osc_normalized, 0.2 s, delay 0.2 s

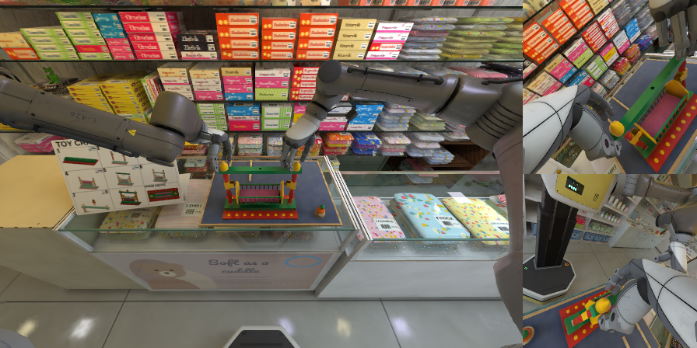R 578 -112 1124, 1 0 -100, -59 81 0, 47, tips 13 19 134, 26 82 135, 7 82 135, -11 44 71. L 579 130 1121, -1 0 -100, -95 31 1, 48, tips 13 -19 134, 26 -83 135, 6 -83 135, -11 -43 71. Base. Head 0 43. Camera 139 2 1485, 73 0 -68, 0 -100 0

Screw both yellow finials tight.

[0.000, -0.004, -0.019, -0.003, 0.002, 0.438, 0.21, 0.009, 0.025, 0.000, 0.000, -0.025, 0.000, 0.000, -0.025, 0.000, 0.000, 0.000, 0.000, -0.002, 0.007, -0.018, 0.008, 0.001, 0.437, 0.17, 0.005, -0.022, -0.003, 0.000, 0.021, 0.001, -0.002, 0.020, 0.000, 0.000, 0.000, 0.000, 0.000, 0.000, 0.000, 0.000, 0.000]
